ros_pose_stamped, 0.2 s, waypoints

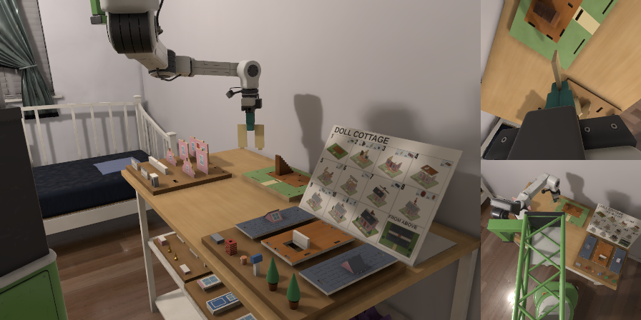R 882 3 1015, 0 0 -100, -95 -32 0, 5. Base. Camera -341 -763 1314, 79 53 -29, 55 -84 -3
pose: {position: {x: 0.8815, y: 0.0027, z: 1.0147}, orientation: {x: 0.813, y: -0.583, z: -0.001, w: 0.000}}
gripper: {position: 0.0047}
base: {forward: 0.0000, left: 0.0000, turn_left: 0.000}

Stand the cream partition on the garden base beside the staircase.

pose: {position: {x: 0.8880, y: -0.0344, z: 1.0217}, orientation: {x: 0.856, y: -0.517, z: -0.001, w: 0.001}}
gripper: {position: 0.0004}
